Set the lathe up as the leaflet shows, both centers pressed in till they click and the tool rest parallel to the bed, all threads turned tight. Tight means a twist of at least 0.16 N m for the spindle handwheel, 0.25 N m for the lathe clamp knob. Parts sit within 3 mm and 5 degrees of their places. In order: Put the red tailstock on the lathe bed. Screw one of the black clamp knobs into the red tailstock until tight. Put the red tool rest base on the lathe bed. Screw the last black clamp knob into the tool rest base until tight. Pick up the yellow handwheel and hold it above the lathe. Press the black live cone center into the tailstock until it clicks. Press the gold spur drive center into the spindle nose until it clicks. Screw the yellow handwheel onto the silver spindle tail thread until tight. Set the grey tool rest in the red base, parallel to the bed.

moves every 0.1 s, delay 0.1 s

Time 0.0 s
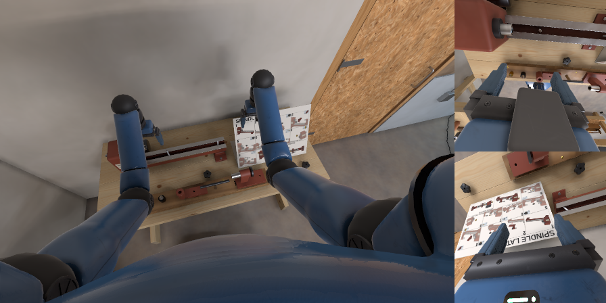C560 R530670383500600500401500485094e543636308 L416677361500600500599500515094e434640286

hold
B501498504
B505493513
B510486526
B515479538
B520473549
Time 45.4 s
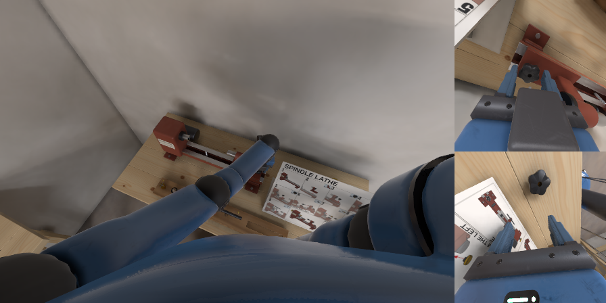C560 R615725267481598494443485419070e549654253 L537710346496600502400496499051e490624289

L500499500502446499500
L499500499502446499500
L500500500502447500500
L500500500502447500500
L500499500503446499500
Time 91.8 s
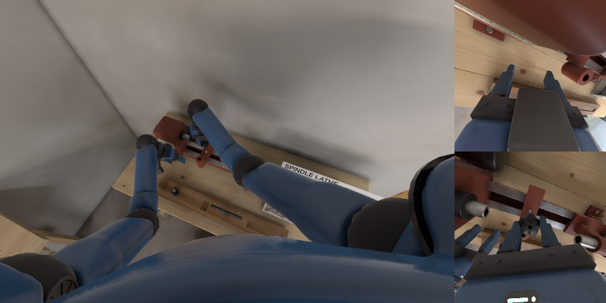C560 R474695373501600500599499513039e517628307 L438714359528595516596474487064e439647272

R500499500
hold
hold
hold
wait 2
R500510499
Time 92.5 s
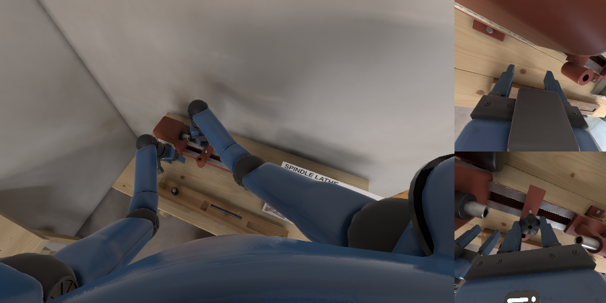C560 R473695373500600500599500513039e517628307 L438714359528595516596474487064e438647272

R500521499
R500526498
R499524499
R500518499
R500510500
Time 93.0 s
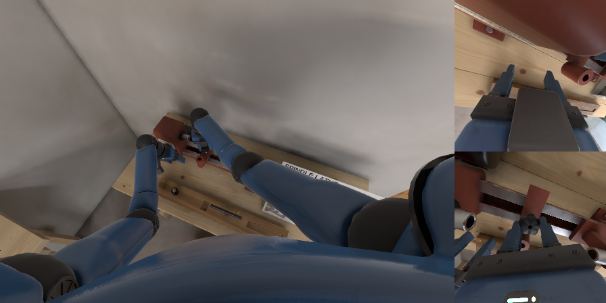C560 R473706373501600500599499513039e516626308 L438714359528595516596474487064e438647272

R500507500
R500506500
R500504499
hold
hold
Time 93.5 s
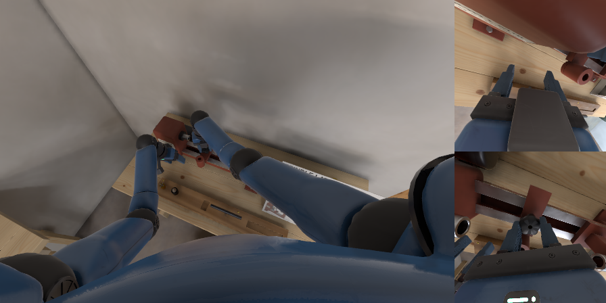C560 R473709373500600500599500513039e515624311 L438714360528595516596474487064e438647273

R500503500500522500500
R500503500500544500500
R500502500500552500500
R500502500500553500500
R500502500500554500500
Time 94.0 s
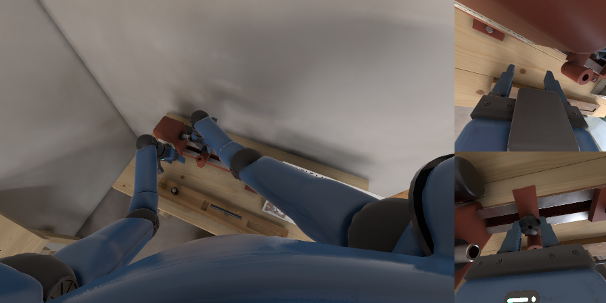C560 R473709373500600500588500453039e515624311 L438714360528595516596474487064e438647273

R500501500501554500500
R500501500501553500500
R500501500500553500500
R500501500501554500500
R500501500501554500500
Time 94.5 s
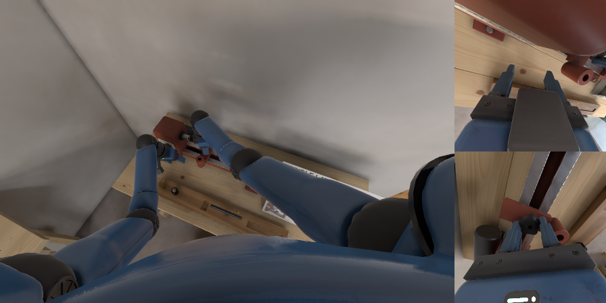C560 R473709373500600500508500400039e515624310 L438714359528595516596474487064e438647273

R500501500500553500500
R500501500501553500500
R500501500501553500500
R500501500500553500500
R500501500500553500500
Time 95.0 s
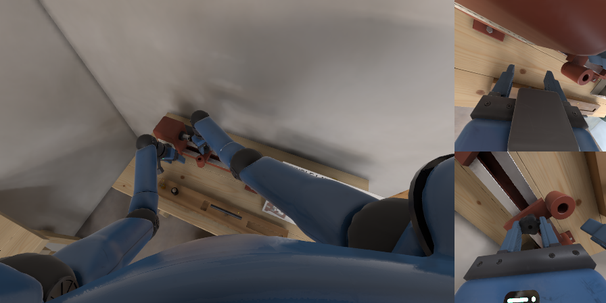C560 R473709373500600500420500440039e515624310 L438714359528595516596474487064e438647272

R500501500501554500500
R500501500501553500500
R500501500500553500500
R500501500500553500500
R500501500500553500500
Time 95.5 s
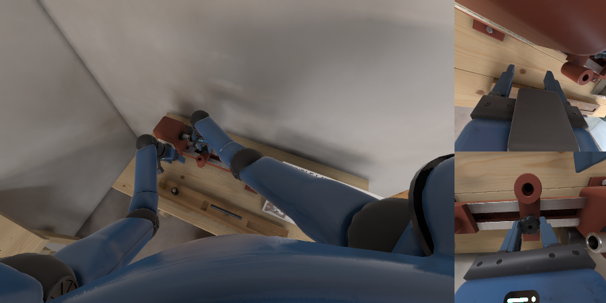C560 R473709373500600500406500535039e515624310 L438714359528595516596474487064e438647273

R500501500500553500500
R500501500500554500500
R500501500500554500500
R500501500500553500500
R500501500500553500500
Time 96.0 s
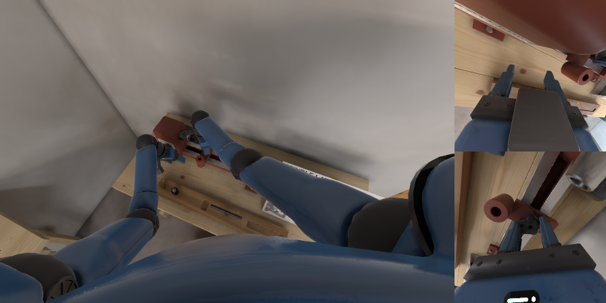C560 R473709373500600500479500598039e515624310 L438714359528595516596474487064e438647273

R500501500500553500500
R500501500500553500500
R500501500500550500500
R500501500500531500500
R500501500500511500500
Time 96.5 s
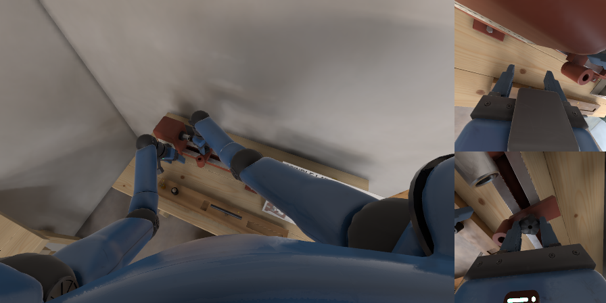C560 R473709373500600500566500575039e515624310 L438714359528595516596474487064e438647273

hold
hold
R500501500500500500512
hold
hold
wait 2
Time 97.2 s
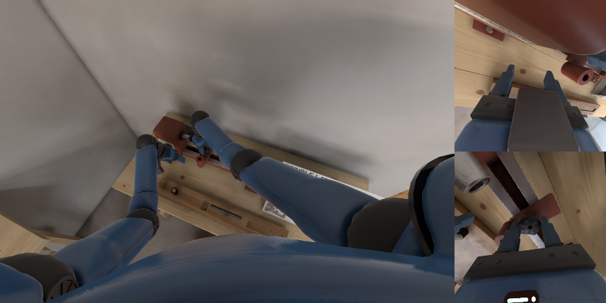C560 R473709373500600500570500572051e515624310 L438714359528595516596474487064e438647273

hold
R500500500500496500500
R500500500500478500500
R500499500500460500500
R500499500500451500500
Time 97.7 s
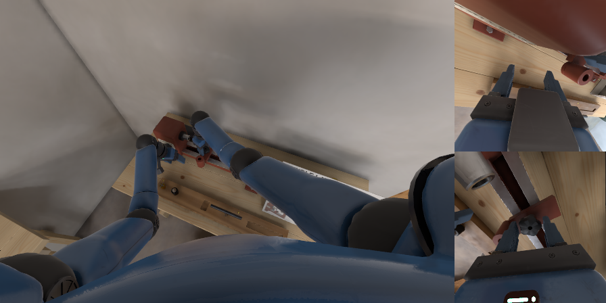C560 R473710373500600500559500581051e515624310 L438714359528595516596474487064e438647272

R500499500500449500500
R500499500500449500500
R500499499500449500500
R500500499500449500500
R500500500500449500500
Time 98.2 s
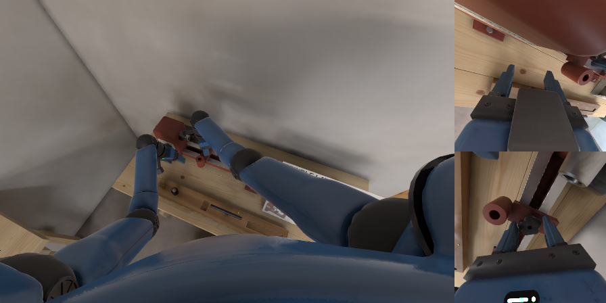C560 R473709373500600500468500595051e515624310 L438714359528595516596474487064e438647272

R500500500500449500500
R500500500500449500500
R500500500500450500500
R500499500500450500500
R501499499500449500500
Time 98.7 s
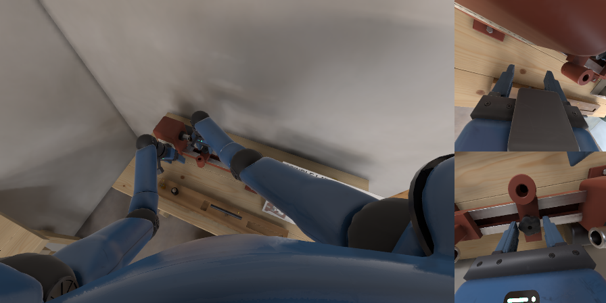C560 R473709373500600500404500528051e515624310 L438714359528595516596474487064e438647272

R501500499500449499500
R500500500500449499500
R499499500500449500500
R500500500500449500500
R501500500500449500500
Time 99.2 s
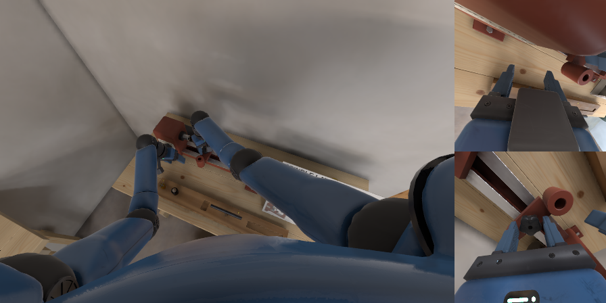C560 R473709373500600500423500437051e515624310 L438714359528595516596474487064e438647272

R500499500500449500500
R500500499500449500500
R500500500500449500500
R500500500500449500500
R500499500500449499500
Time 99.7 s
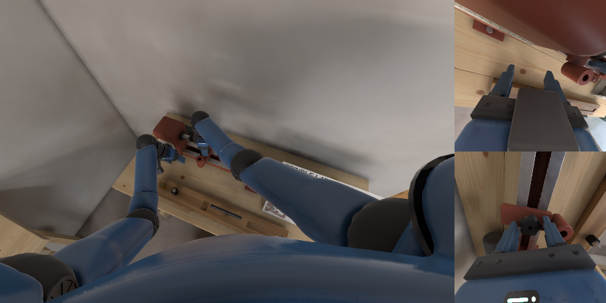C560 R473709373500600500508500400051e515624310 L438714359528595516596474487064e438647272

R500499499500450499500
R500499500500450500500
R500500500500452500500
R500500500500470500500
R500500500500490500500
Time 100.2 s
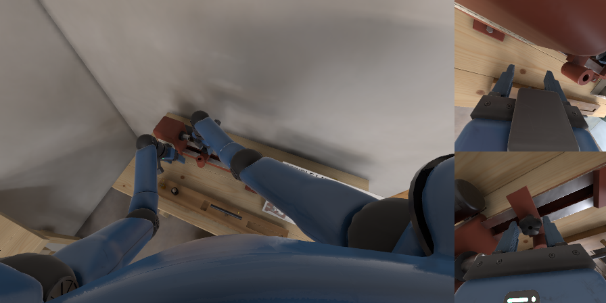C560 R473709373500600500586500448051e515624310 L438714359528595516596474487064e438647272

hold
hold
R500499500500500500460
R500499499500500500460
R500499499500500500460
hold
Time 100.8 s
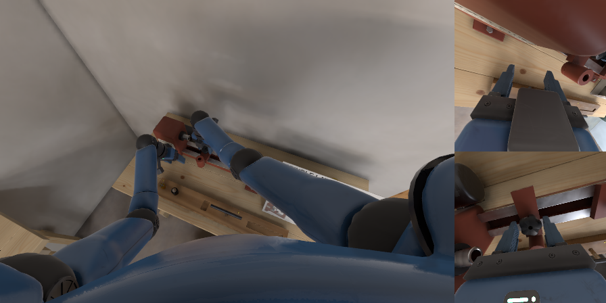C560 R473709373500600500590500456051e515624310 L438714359528595516596474487064e438647272

R500500500
R500500500500500500460
R500500500500504500500
R500500500500522500500
R500500500500541500500
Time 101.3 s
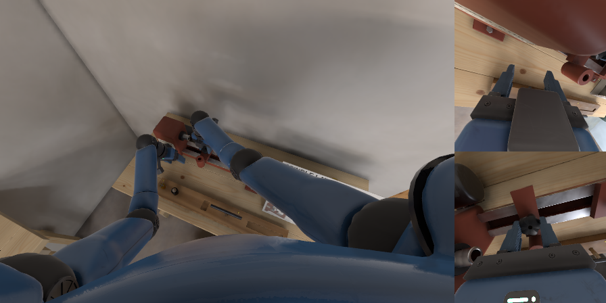C560 R473709373500600500589500454039e515624310 L438714359528595516596474487064e438647272

R500500500500549500500
R500500500500551500500
R500500500501551500500
R500500500501551500500
R500500500501551500500
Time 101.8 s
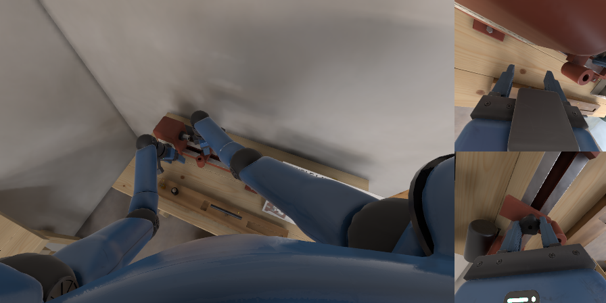C560 R473709373500600500522500402039e515624310 L438714359528595516596474487064e438647272

R500500500501551500500
R500500500501551500500
R500500500501551500500
R500500500501551500500
R500500500501551500500
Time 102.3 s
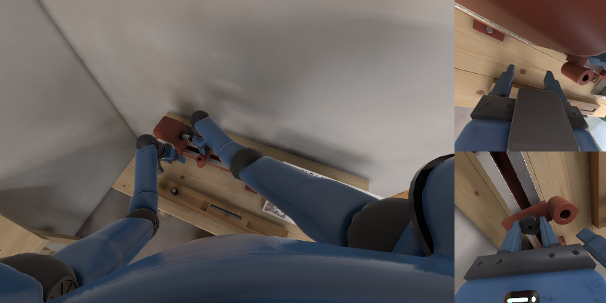C560 R473709373500600500432500427039e515624310 L438714359528595516596474487064e438647272

R500500500501551500500
R500500500501551500500
R500500500501551500500
R500500500500551500500
R500500500500551500500
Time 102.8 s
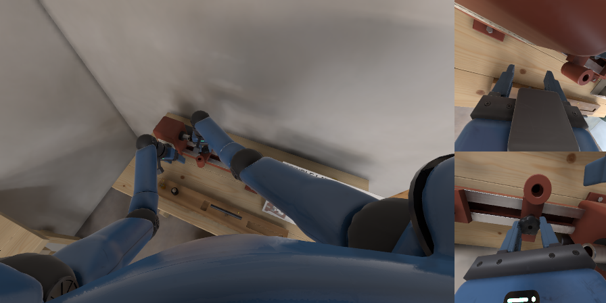C560 R473709373500600500401500514039e515624310 L438714359528595516596474487064e438647272

R500500500501551499500
R500500500500551499500
R500500500500551500500
R500500500500551500500
R500501500500551500500
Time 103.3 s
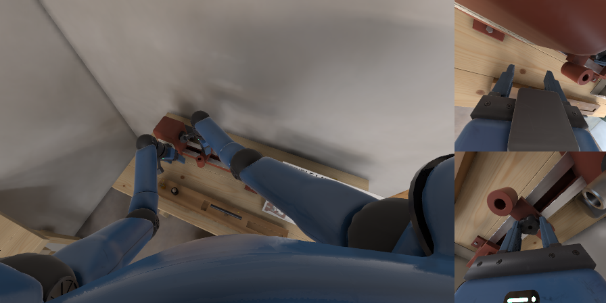C560 R473709373500600500455500589039e515624310 L438714359528595516596474487064e438647273

R500501500500551500500
R500501500500551500500
R500501500500551500500
R500501500500548500500
R500501500500530500500
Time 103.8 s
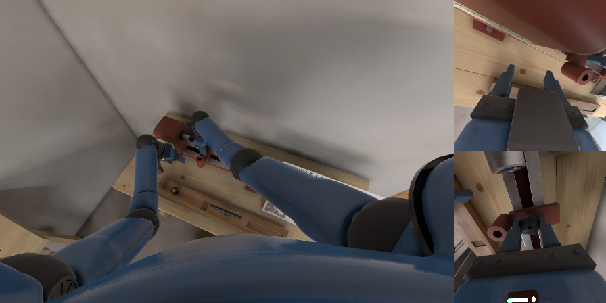C560 R473709373500600500548500588039e515624310 L438714359528595516596474487064e438647273

R500500500500511500500
hold
hold
R500500500500499500512
hold
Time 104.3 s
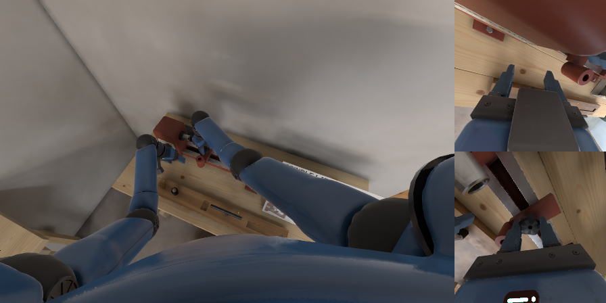C560 R473709373500600500570500572039e515624310 L438714359528595516596474487064e438647272

R500500500500500500500
hold
hold
R500500500
R500500500500496500500
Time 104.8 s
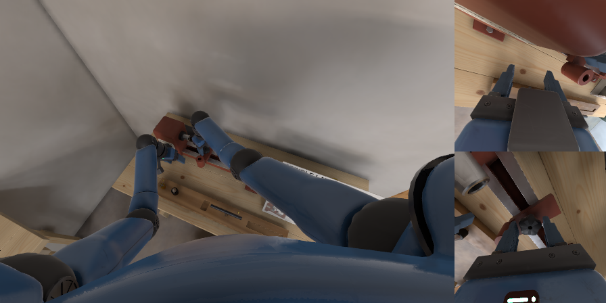C560 R473710373500600500570500572051e515624310 L438714359528595516596474487064e438647272

R500500500500478500500
R500499500500460500500
R500499500500451500500
R500500499500449500500
R500500499500449500500
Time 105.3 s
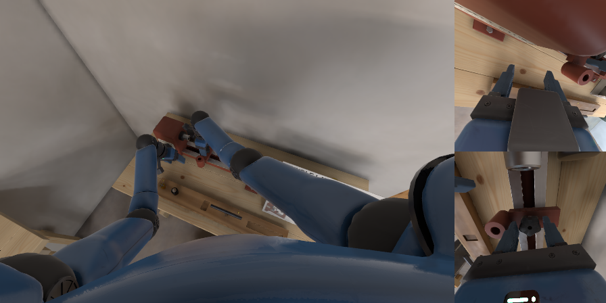C560 R473709373500600500516500599051e515624310 L438714359528595516596474487064e438647272

R500500500500449500500
R500500500500449500500
R501499500500449500500
R501499500500449500500
R500500500500449500500
